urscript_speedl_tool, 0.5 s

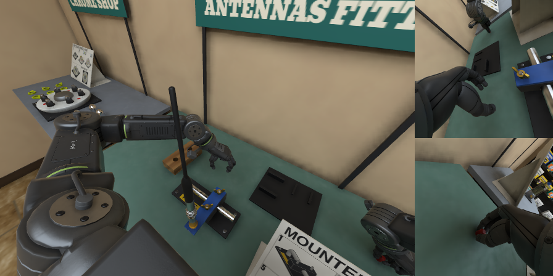R 518 584 114, 0 100 0, 88 0 -47, 7, tips 12 30 105, 20 49 105, 5 49 105, -9 35 47, -18 36 43. L 50 485 370, 0 100 0, -99 0 14, 40, tips 12 -13 104, 20 -65 105, 5 -66 105, -8 -34 55, -18 -33 50. Base. Head 38 42. Camera 601, 0 67 74, 100 0 0

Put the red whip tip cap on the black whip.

speedl(in_tool([0.000, -0.057, -0.131, 0.00, 0.00, -0.28]), a=5) # right
rq_move(255) # right
set_thumb([0.001, 0.005, -0.003]) # right
set_index([0.000, -0.003, -0.001]) # right
set_middle([0.000, 0.000, 0.000]) # right
set_ring([-0.001, 0.003, 0.000]) # right
set_little([0.000, 0.000, 0.000]) # right
speedl(in_tool([0.000, 0.000, 0.000, 0.00, 0.00, 0.00]), a=5) # left
rq_move(128) # left
set_thumb([0.000, 0.000, 0.000]) # left
set_index([0.000, 0.000, 0.000]) # left
set_middle([0.000, 0.000, 0.000]) # left
set_ring([0.000, 0.000, 0.000]) # left
set_little([0.000, 0.000, 0.000]) # left
set_base([0.000, 0.000, 0.000])
set_head([0.00, 0.00])
